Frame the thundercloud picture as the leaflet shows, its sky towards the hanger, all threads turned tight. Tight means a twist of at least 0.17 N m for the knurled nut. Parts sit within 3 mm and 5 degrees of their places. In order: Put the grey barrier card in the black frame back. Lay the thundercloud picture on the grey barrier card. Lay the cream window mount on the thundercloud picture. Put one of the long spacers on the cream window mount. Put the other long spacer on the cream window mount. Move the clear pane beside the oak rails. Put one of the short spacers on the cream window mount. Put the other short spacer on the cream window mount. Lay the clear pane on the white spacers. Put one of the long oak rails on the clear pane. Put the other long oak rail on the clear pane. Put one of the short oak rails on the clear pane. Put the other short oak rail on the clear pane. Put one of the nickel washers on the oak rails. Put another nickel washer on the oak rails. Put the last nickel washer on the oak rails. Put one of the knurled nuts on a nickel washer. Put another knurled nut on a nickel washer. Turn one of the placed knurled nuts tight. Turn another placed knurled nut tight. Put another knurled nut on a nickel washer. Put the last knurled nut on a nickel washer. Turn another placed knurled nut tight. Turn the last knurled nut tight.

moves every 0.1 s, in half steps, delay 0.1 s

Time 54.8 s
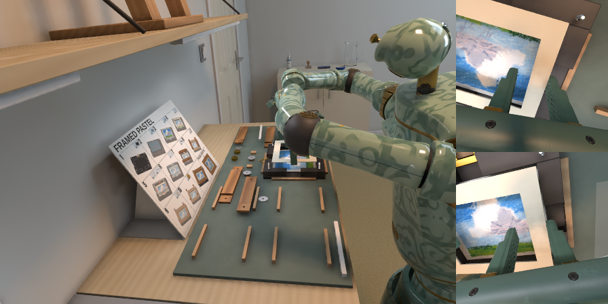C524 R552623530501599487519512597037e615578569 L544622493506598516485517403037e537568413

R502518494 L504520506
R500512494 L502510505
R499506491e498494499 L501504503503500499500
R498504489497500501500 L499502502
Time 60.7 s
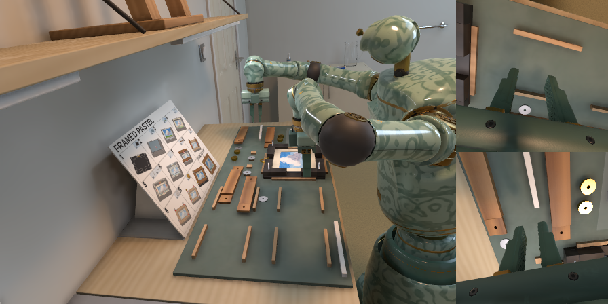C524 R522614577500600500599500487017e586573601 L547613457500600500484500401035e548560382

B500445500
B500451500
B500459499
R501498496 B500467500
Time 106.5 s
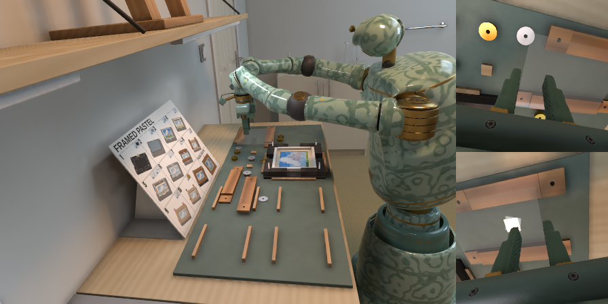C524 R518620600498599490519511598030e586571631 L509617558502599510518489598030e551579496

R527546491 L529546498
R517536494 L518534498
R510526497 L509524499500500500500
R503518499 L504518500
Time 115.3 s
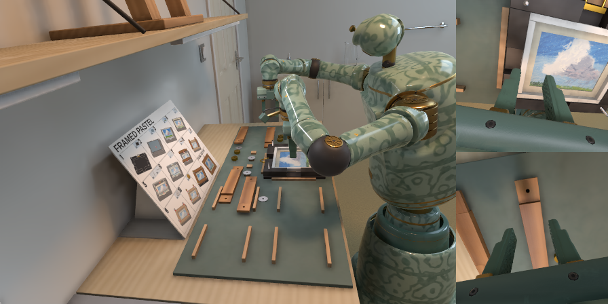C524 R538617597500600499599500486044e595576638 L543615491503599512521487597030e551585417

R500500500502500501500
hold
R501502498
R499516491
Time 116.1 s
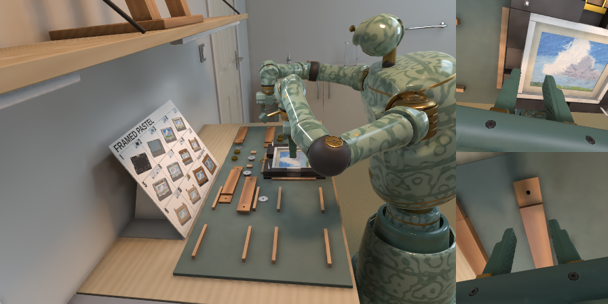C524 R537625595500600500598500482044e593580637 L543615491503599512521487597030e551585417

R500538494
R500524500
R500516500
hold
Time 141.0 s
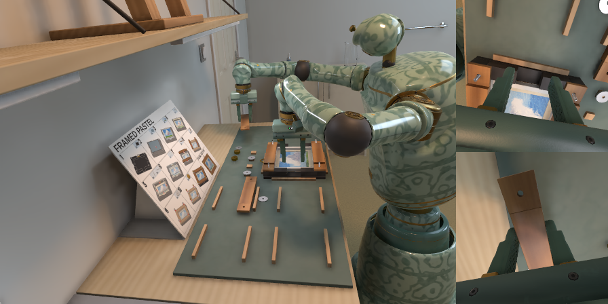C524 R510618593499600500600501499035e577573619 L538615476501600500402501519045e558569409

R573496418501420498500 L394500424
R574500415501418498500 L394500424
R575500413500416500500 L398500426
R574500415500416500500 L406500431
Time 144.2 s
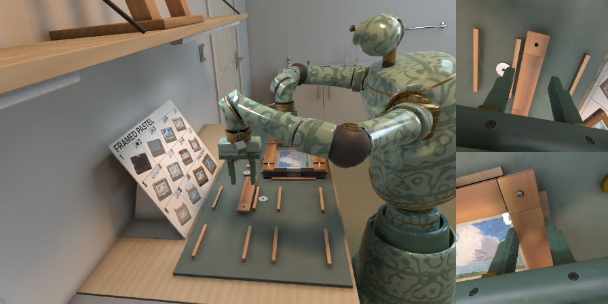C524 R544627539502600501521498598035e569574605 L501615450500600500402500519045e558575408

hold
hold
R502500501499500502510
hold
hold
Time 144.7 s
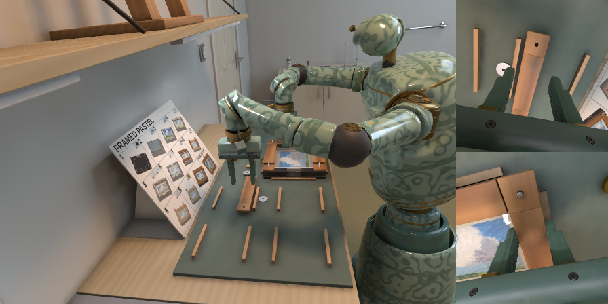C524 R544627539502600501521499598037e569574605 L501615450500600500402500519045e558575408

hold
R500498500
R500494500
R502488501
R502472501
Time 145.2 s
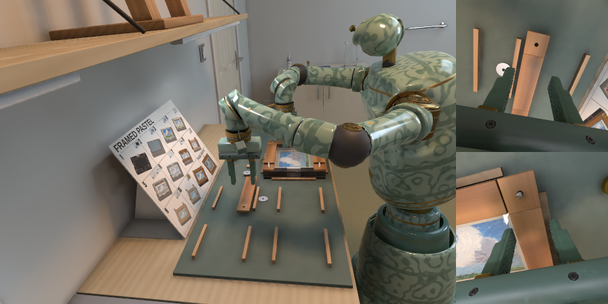C524 R544627539502600501521499598045e569574605 L501615450500600500402500519045e558575408

R502458501499500502500
R501458498499500504500e502484501
R501466498
R502480501
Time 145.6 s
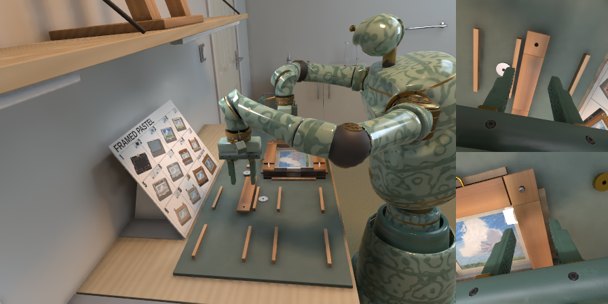C524 R544620539501600500521500598045e570570605 L501615450500600500402500519045e558575408

hold
hold
hold
hold
hold
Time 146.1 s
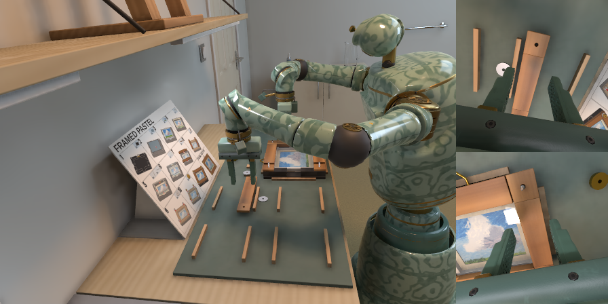C524 R544617539500600500521500598045e570569605 L501615450500600500402500519045e558575408

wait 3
L504514508
L504532517500498500500
L507548522
L507552522
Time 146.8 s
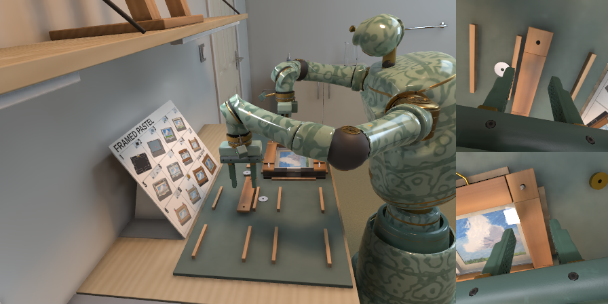C524 R544617539500600500521500598045e570569605 L502620452500600500402500518045e557577408

L504544512
L502532505
L502522501
L502512501
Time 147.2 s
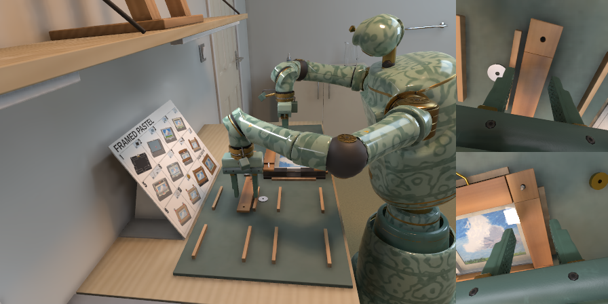C524 R544617539500600500521500598045e570569605 L502629454500600500402500518045e557581408

L502506501
hold
L501500498500500500481
hold
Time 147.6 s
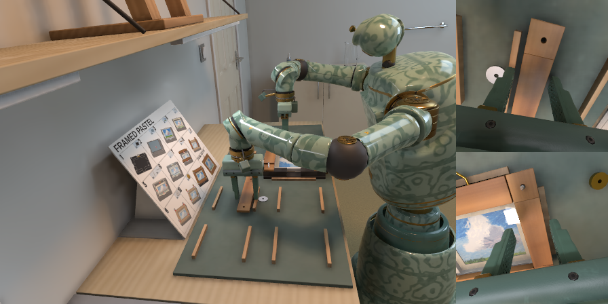C524 R544617539500600500521500598045e570569605 L502630454500600500402500518045e557582408

hold
hold
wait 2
L500486500
L502468501
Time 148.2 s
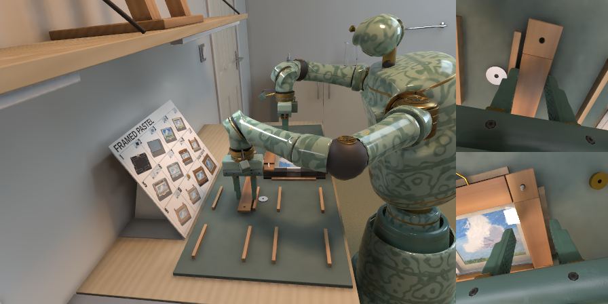C524 R544617539500600500521500598045e570569605 L502630454500600500402500518035e557582408

L505444504502504501500
L510430508502512501500
L522440517500534500500
L535460526500558500500
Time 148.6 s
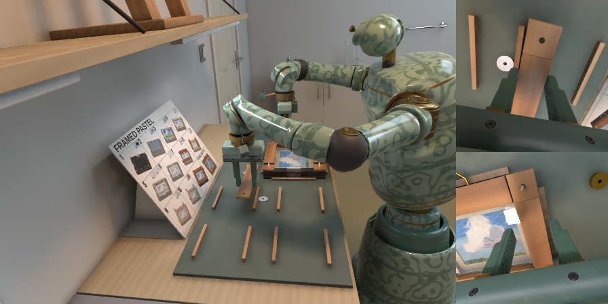C524 R544617539500600500521500598045e570569605 L504618455500600501403499525035e557577408

L549478535500576500500
L556490540501586498500
L559496541501590498500
L559498541501592498500
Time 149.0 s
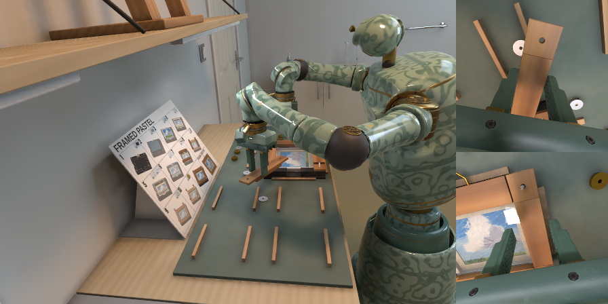C524 R544617539500600500521500598045e570569605 L514614463500600500433500574035e557577408

L559498541503592499500
L559498543503590499500
L550498542501576498500
L543500539501560498500
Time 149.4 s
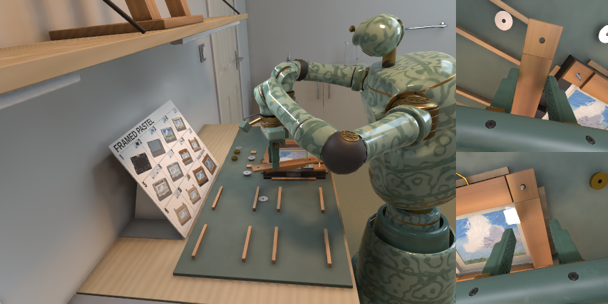C524 R544617539500600500521500598045e570569605 L527614472499600500495500600035e556579409

L529502532501536498500
L517504523501516498500
L508502512
hold
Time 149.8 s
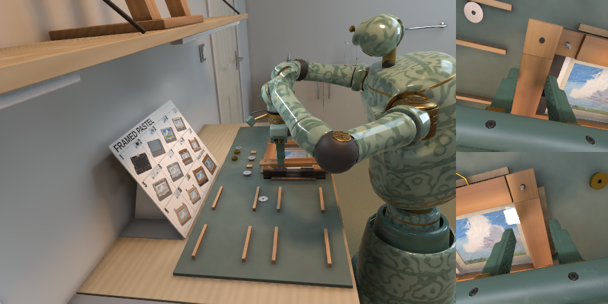C524 R544617539500600500521500598045e570569605 L532614478500600500519500598035e554581413

hold
L503498510499500502500
L507500522
L511502534e484506526
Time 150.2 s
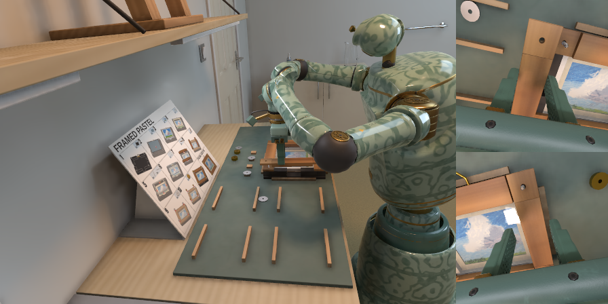C524 R544617539500600500521500598045e570569605 L532614480500600500519500598035e553581414

L513502539499500502500
L512504532
L507504522
L505506510
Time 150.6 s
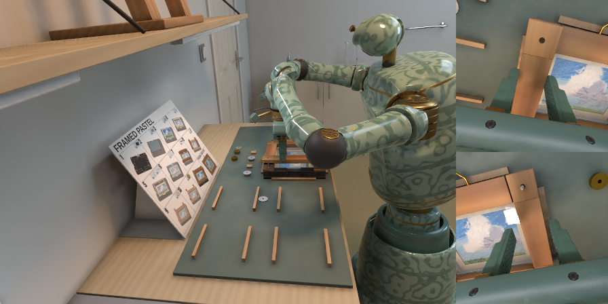C524 R544617539500600500521500598045e570569605 L534615487499600499519501598035e550581419

L503508503
L503508499
L501510498
L501512498
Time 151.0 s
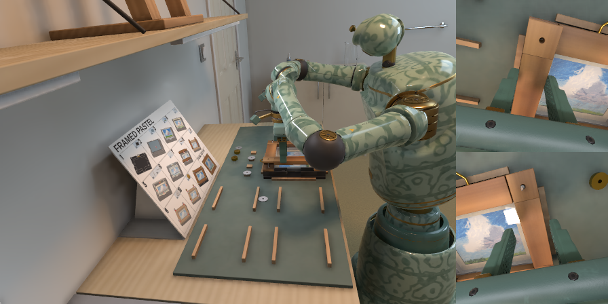C524 R544617539500600500521500598045e570569605 L535617488499600500519501598035e549582420

L501514498
L501516498
L501518498
L501514498
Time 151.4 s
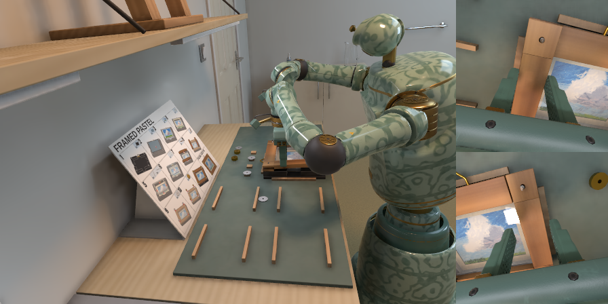C524 R544617539500600500521500598045e570569605 L535621487499600500519500598035e549585420

L501510498
hold
hold
R500500500
hold
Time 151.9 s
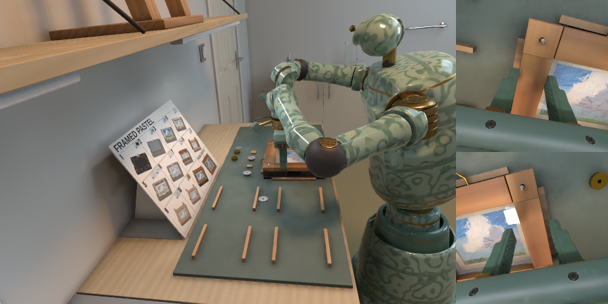C524 R544617539500600500521500598045e570569605 L535623487499600500518500598035e550587420

R498498499500502500493 L501500498500500500510
R488498498500514500500
R473498492500532500500
R450498486498556499500 L502496501
R430498481498576499500 L502492501
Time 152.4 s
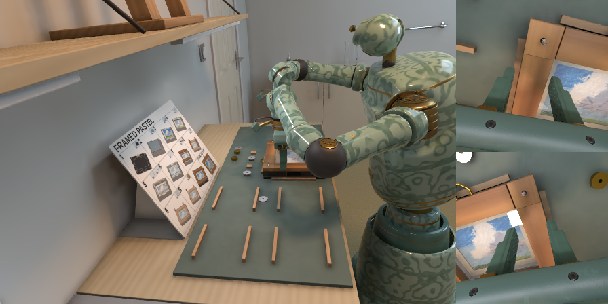C524 R541617538500600500532500595038e569569603 L535623487499600500518500598045e550587419

R418500478498590499500 L499478497
R415500477500594500500 L495466492
R415498477500594500500 L481464471501500498500
R421498477499588502500 L464470448501500498493
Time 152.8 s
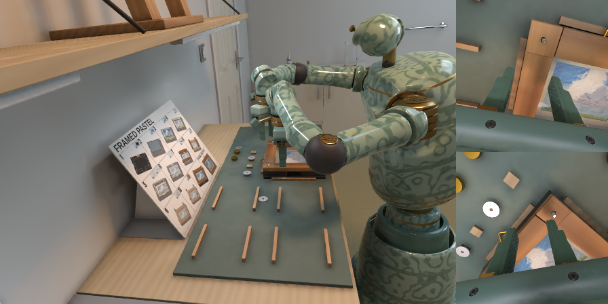C524 R524617534501600500582499558038e565571592 L534619486499600500518501598045e550584419

R439498481499568502500 L446482422
R461498490499544502500 L434494407e533500452
R482498496499520502500 L433500405500500500500
R494498498499506502500 L438498413
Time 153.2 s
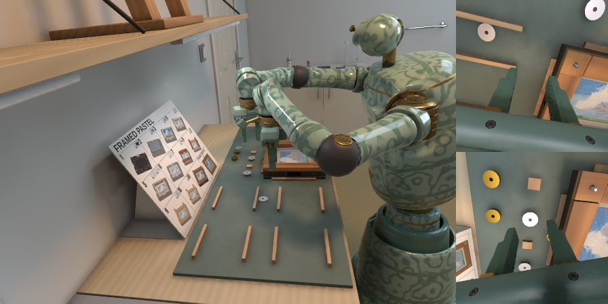C524 R511617531501600500599499510038e564571578 L523615471500600500519500598038e555582411

L452500433
L469500457
L484500479
hold
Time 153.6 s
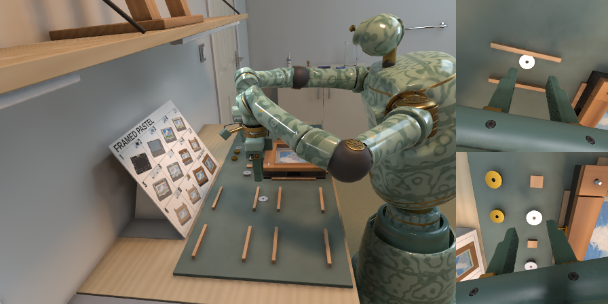C524 R510617530500600500600500507038e564571578 L512615456500600500518500598038e559583406

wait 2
L502498501
hold
L502498501
hold
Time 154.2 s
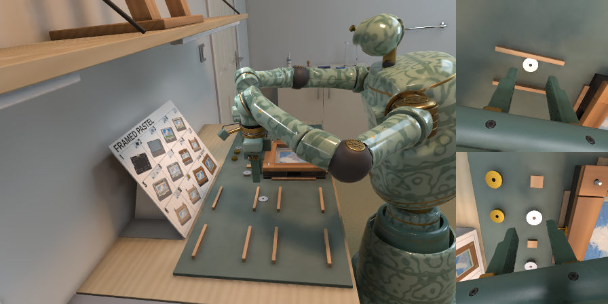C524 R510617530500600500600500508038e564571578 L512615456500600500518500598038e559583406

L502498501
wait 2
R501516496 L506516500
R502536490500502500500 L511538500
R502552488 L512558496
R502554488500504500500 L513564494501498498500
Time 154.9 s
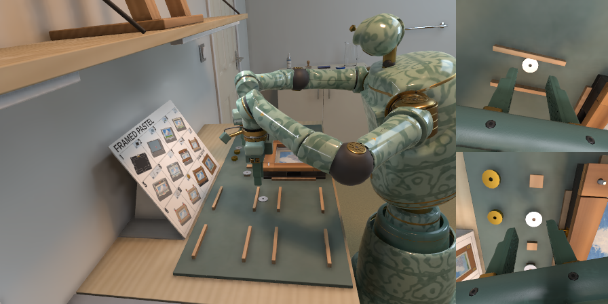C524 R510621529500600500600500507038e563574577 L513619456500600500519500598038e559586406

R501548492 L511554498
R501534496 L504538500
R502522501 L502526501
R502514501 L502518501
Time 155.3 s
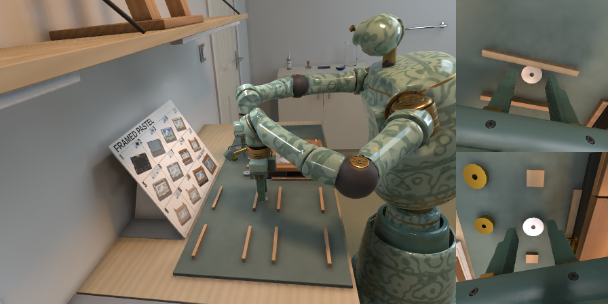C524 R510631528500600500600500505038e563580576 L514630455501600500518500598038e562592404

R500506500
hold
hold
R502498501500500500484 L502500501499500502484
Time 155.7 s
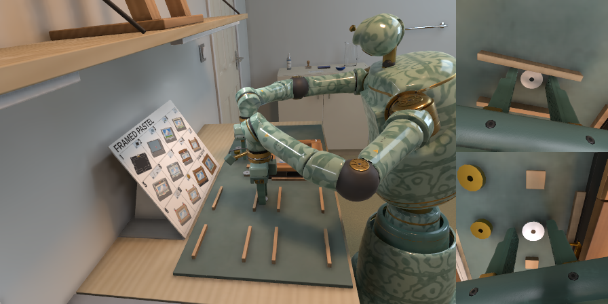C524 R510633528500600500600500505038e563581576 L514633455501600500518500598038e562594404

hold
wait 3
R500500500500500500495 L500498500500500500493
L500498500500500500504
hold
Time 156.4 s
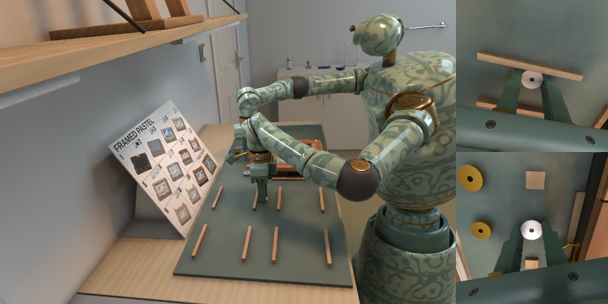C524 R510633528500600500600500505026e563581576 L514633455500600500518500598026e562594404

R503500499
hold
hold
hold
R502486501 L503484499
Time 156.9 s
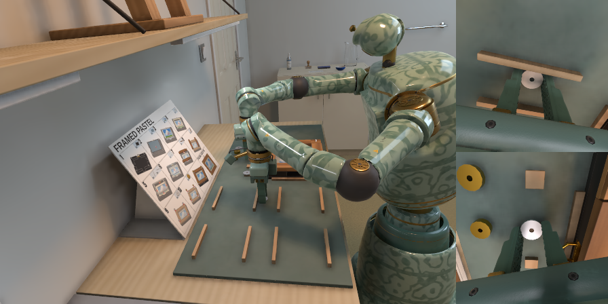C524 R510633528500600500600500505026e563581576 L514633455500600500518500598026e562594404

R502470501 L502466501
R504448501e500476500 L502442501
R510434502 L506426507501500498500
R528438506500498500500 L519430524
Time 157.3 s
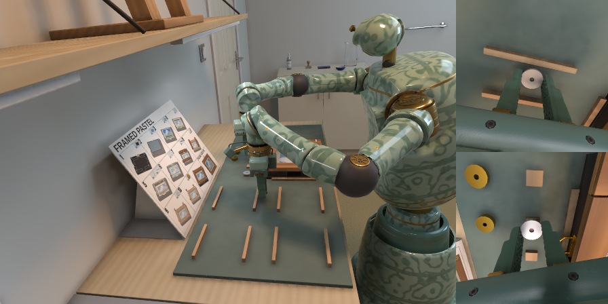C524 R511627528500600500600500505026e563578577 L514626455500600500518500598026e561590404

R549454512 L534448547
R561480519500498500500 L551470575
R562500523 L560490591500502500500
R545510521501498498500 L553502588500502500500
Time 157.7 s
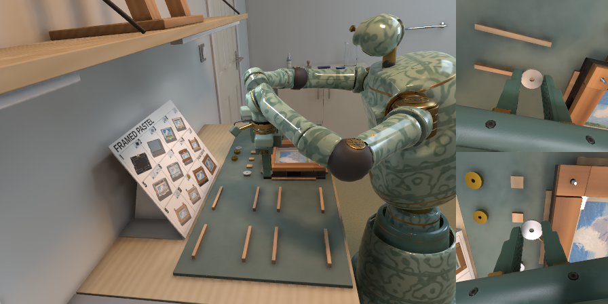C524 R519618530499600500600501507026e564574585 L521615465500600500518500598026e558582407

R525510514 L537508573
R511506506 L518510549
L502510529
L498506512
